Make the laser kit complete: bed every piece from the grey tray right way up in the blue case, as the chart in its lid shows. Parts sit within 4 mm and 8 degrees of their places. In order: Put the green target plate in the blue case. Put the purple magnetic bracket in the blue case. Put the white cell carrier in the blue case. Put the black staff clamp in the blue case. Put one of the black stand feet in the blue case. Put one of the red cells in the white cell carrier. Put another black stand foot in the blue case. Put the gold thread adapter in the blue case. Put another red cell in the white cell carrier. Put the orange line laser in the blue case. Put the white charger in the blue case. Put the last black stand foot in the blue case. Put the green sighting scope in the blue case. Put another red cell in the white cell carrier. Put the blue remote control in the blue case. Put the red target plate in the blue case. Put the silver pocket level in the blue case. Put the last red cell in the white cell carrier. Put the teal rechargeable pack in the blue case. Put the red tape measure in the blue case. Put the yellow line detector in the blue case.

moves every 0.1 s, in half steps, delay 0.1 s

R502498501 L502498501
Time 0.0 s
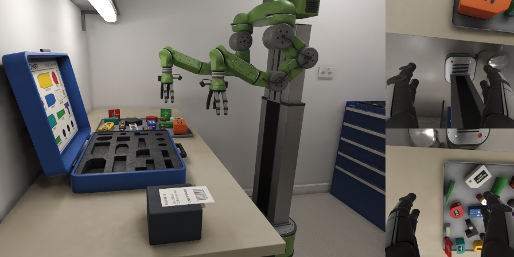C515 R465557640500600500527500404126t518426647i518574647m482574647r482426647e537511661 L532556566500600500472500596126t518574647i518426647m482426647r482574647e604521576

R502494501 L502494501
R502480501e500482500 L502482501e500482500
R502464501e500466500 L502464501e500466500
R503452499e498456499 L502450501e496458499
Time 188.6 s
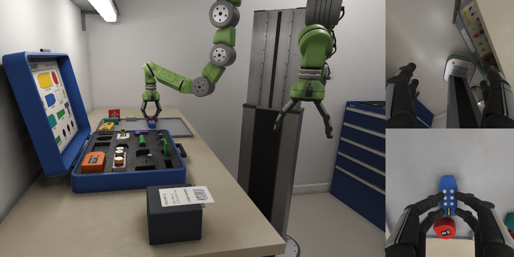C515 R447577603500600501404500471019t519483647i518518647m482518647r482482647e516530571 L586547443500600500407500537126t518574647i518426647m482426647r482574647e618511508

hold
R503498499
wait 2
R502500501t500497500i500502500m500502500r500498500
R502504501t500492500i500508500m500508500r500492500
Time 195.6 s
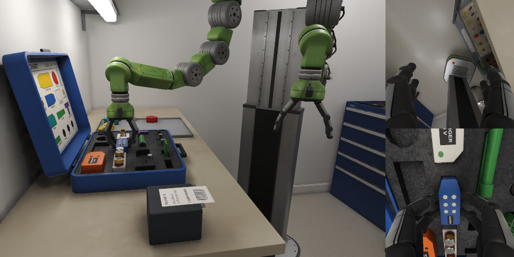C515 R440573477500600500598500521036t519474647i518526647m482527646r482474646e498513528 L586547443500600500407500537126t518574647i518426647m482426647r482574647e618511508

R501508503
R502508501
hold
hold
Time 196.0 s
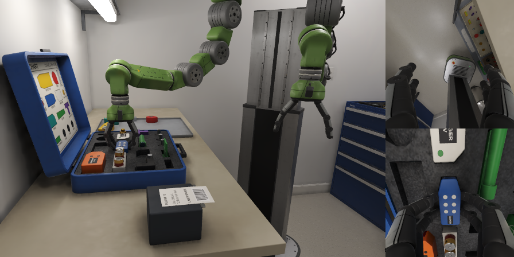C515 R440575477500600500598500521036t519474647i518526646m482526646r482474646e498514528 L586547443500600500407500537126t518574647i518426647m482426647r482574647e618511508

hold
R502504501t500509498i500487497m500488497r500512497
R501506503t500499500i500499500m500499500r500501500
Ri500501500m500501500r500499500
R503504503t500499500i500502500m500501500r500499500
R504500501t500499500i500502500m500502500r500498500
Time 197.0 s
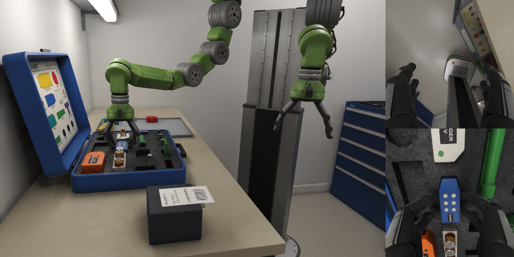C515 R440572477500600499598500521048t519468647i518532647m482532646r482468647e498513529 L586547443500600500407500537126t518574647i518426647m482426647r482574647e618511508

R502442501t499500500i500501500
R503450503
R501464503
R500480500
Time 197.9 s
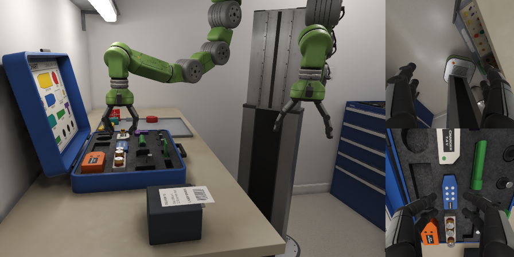C515 R440561477500600499598500521049t518468647i518533647m482533646r482467647e497510528 L586547443500600500407500537126t518574647i518426647m482426647r482574647e618511508

Re497506497 L502514501e499516497
Re498514495 L502522501e499524497
R500500500e496514494 L502522501e499524497
Re496508494 L502514501e499516497
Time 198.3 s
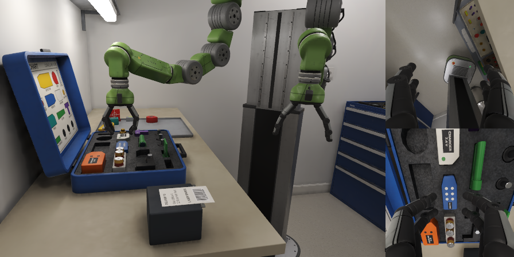C515 R440561477500600499598500521049t518468647i518533647m482533646r482467647e497512528 L586551443500600500407500537126t518574647i518426647m482426647r482574647e618515508

R502498501 Le500506500
Re499500497 L501500503e499500497
hold
hold
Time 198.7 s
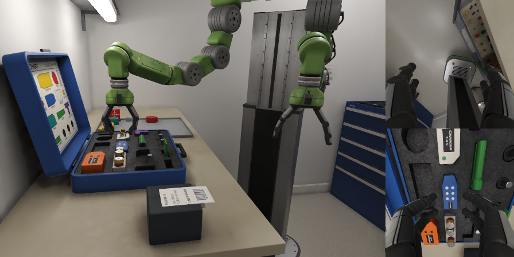C515 R440561477500600499598500521049t518468647i518533647m482533646r482467647e497513528 L586552443500600500407500537126t518574647i518426647m482426647r482574647e618516508

R501498504t500501500i500499500
R497498514500502500500t500507500i500494500m500494500r500506500
R492494529500506500500t500512500i500488500m500489500r500512500
R484490556500512500500t500513500i500488500m500488500r500512500
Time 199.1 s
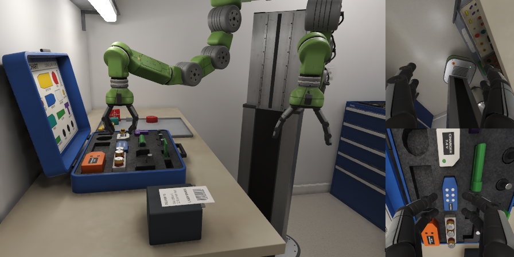C515 R439560480500600499598500519039t518474647i518528647m482528646r482472647e497513529 L586552443500600500407500537126t518574647i518426647m482426647r482574647e618516508

R475488580500518500500t500506500i500493500m500490500r500507500
R469486604500522500500t500504500i500494500m500495500r500505500
R462482616502524501500t500503499i500497499m500499499r500502499
R460482622502526501500t500508497i500490497m500492497r500510497
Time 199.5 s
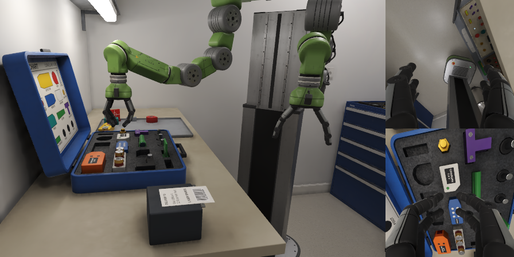C515 R432557501499600499600501503022t518482647i518519647m482519646r482480647e497515539 L586552443500600500407500537126t518574647i518426647m482426647r482574647e618516508

R460482622503526499500t500502499i500497499m500498499r500502499
R460482622503526499500t500498501i500500501m500499501r500500501
R460482622500528500500
R460482622502528501500
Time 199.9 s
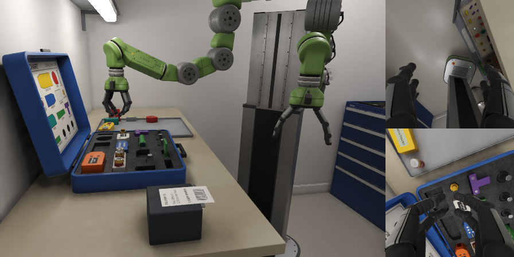C515 R423554528499600499599500483018t518483647i518517646m482517646r482482646e494513550 L586552443500600500407500537126t518574647i518426647m482426647r482574647e618516508

R460480622502526501500
R460480622502526501500i500501500
R462480622502526501500
R462482622502526501500
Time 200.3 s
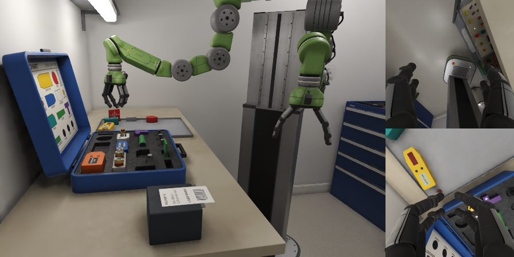C515 R414550555499600499593500463020t518482647i518518647m482518646r482482647e488509559 L586552443500600500407500537126t518574647i518426647m482426647r482574647e618516508

R460482622502526501500
R460480622502526501500
R462478622502528501500
R462478622502528501500
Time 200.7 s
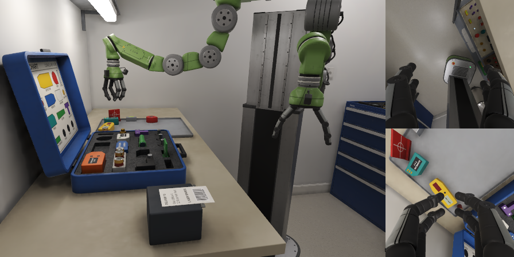C515 R405546582500600500584500445020t518482647i518518647m482518646r482482647e478503571 L586552443500600500407500537126t518574647i518426647m482426647r482574647e618516508

R461480620501526503500
R461480620501526503500
R462480616501526503500
R467480605501524503500
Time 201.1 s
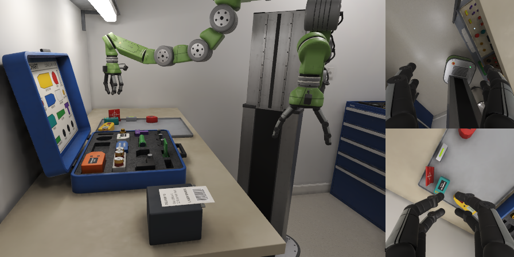C515 R396542608501600499571499429020t518482647i518518647m482518646r482482647e468492585 L586552443500600500407500537126t518574647i518426647m482426647r482574647e618516508

R473482588501520503500
R480486561501514503500
R489490536503508503500
R497496514
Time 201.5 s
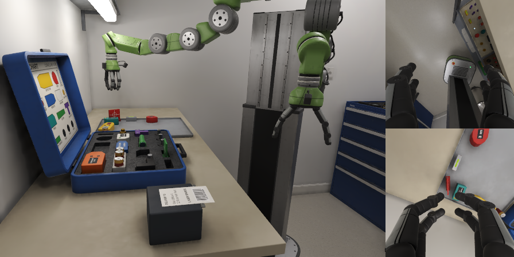C515 R391540623500600500563500422020t518482647i518518647m482518646r482482647e462480593 L586552443500600500407500537126t518574647i518426647m482426647r482574647e618516508

R499498502
hold
R503498499
hold
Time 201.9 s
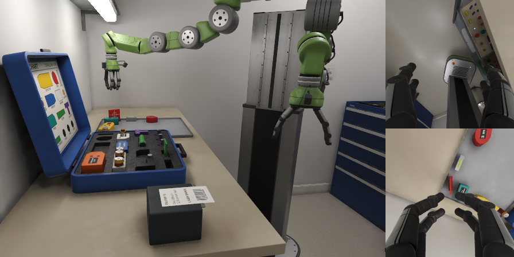C515 R390540623500600501562501422020t518482647i518518647m482518646r482482647e462480593 L586552443500600500407500537126t518574647i518426647m482426647r482574647e618516508

hold
hold
hold
R506496500
hold
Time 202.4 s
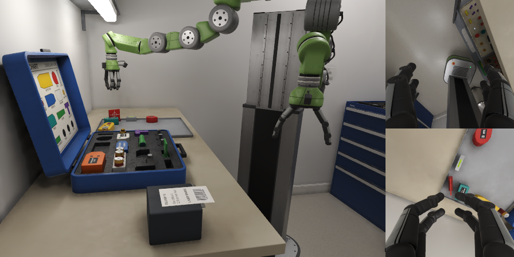C515 R391540623500600501562501422020t518482647i518518647m482518646r482482647e462480593 L586552443500600500407500537126t518574647i518426647m482426647r482574647e618516508

R504498499
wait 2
Re497498501 Le500500500
R504504499e497506501 L504508501e500508500
R504520499e497518501 L504522501e500520500
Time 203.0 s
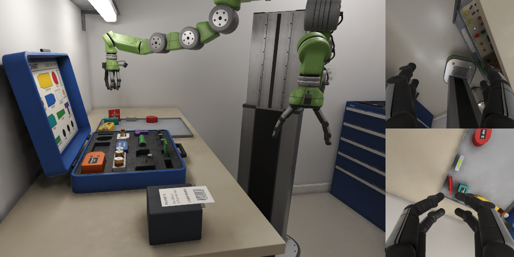C515 R391541623500600501562501422020t518482647i518518647m482518646r482482647e462481593 L586552443500600500407500537126t518574647i518426647m482426647r482574647e618517508

R504536499e499526502 L502536501e501532503
R504536499e499528502 L502538501e501534503
R504528501e499528502 L503532499e500530500
R502524501e497528501 L503528499e500528500
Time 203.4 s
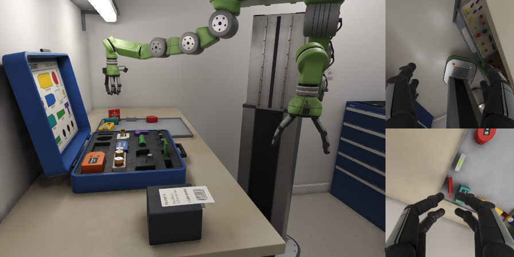C515 R391548623500600501562501422020t518482647i518518647m482518646r482482647e462487593 L586560443500600500407500537126t518574647i518426647m482426647r482574647e618524508

R503526499e497530501 L504530501e500530500
R504530499e499532502 L504534501e500534500
R504530499e499530502 L502532501e500534500
R504530499e499528502 L502530501e500532500
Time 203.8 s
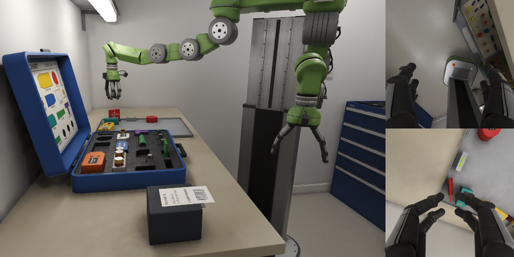C515 R391555623500600501562501422020t518482647i518518647m482518646r482482647e462495593 L586567443500600500407500537126t518574647i518426647m482426647r482574647e618531508

R504526501e499528502 L502528501e500528500
R504526501e499528502 L503528499e500528500
R502526501e497528501 L504530501e500528500
R503528499e497530501 L504530501e500530500
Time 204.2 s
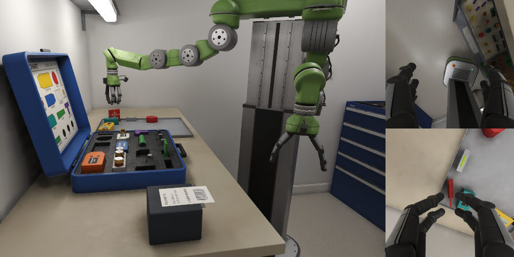C515 R391562623500600501562501422020t518482647i518518647m482518646r482482647e462501593 L586574443500600500407500537126t518574647i518426647m482426647r482574647e618538508

R504524499e497530501 L502524501e499528497
Re497520501 L503512499e499516497
hold
hold
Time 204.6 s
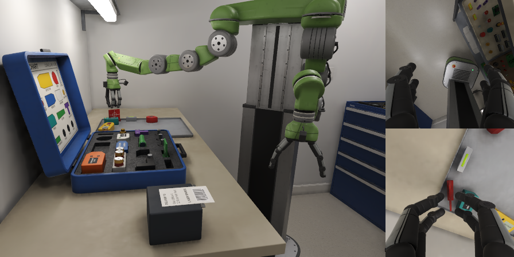C515 R391565623500600501562501422020t518482647i518518647m482518646r482482647e462506593 L586577443500600500407500537126t518574647i518426647m482426647r482574647e618542508

hold
hold
R504504499
R505514498
R505526498
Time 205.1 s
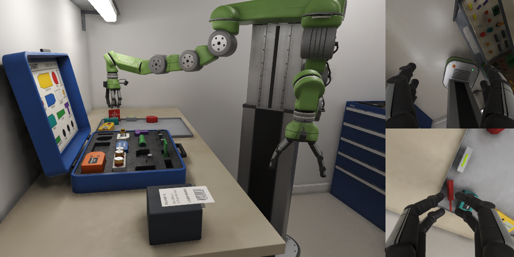C515 R391566623500600501562501422020t518482647i518518647m482518646r482482647e463507593 L586577443500600500407500537126t518574647i518426647m482426647r482574647e618542508

R506534500500498500500
R504530501
R504522501
R503510499
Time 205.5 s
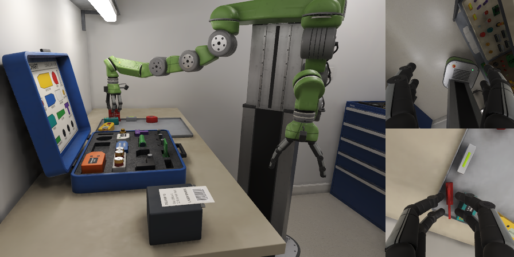C515 R391573623500600501563500422020t518482647i518518647m482518646r482482647e463508593 L586577443500600500407500537126t518574647i518426647m482426647r482574647e618542508

hold
hold
R504498501
hold
hold
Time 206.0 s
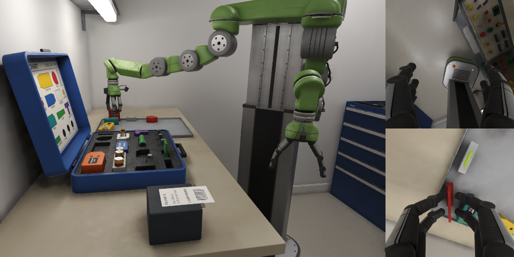C515 R391574623500600501563501422020t518482647i518518647m482518646r482482647e463509593 L586577443500600500407500537126t518574647i518426647m482426647r482574647e618542508

Rt500503500i500497500m500498500r500503500
Rt500506500i500495500m500496500r500505500
Ri500495500m500496500r500505500
Rt500506500i500495500m500495500r500505500
Rt500506500i500495500m500495500r500505500
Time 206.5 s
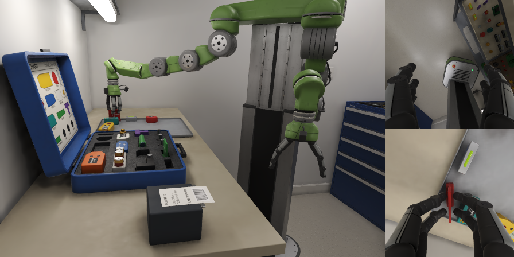C515 R391574623500600501563501422009t518488647i518513647m482514646r482487647e463509593 L586577443500600500407500537126t518574647i518426647m482426647r482574647e618542508

Rt500506500i500495500m500495500r500505500
Rt501506500i500494500m500495500r500505500
Rt501501500i500499500m500495500r500506500
Rt500503498i500497498m500498499r500502499
Rt500507496i500490495m500492496r500508496
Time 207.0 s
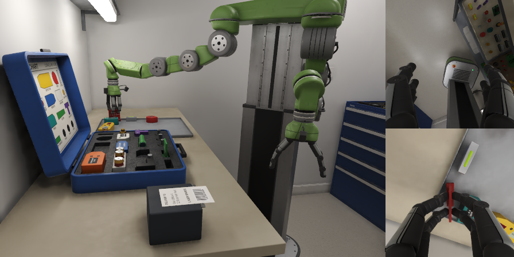C515 R391574623500600501563501422003t519492648i518511648m482510647r482491648e463509593 L586577443500600500407500537126t518574647i518426647m482426647r482574647e618542508

Rt500512495i500484493m500487493r500513493
Rt500513494i500481491m500484492r500517491 L502498501
Rr500516492
hold
